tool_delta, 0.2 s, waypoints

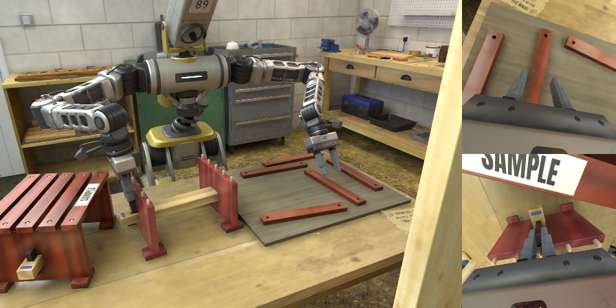R -271 441 798, 8 100 4, -49 1 87, 11. L 330 506 1068, 27 81 -52, -89 0 -46, 46. Base. Camera 580, -1 38 92, 100 2 0

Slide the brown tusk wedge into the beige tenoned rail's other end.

R502499519499500500489 L500500501500500500500 B500500500
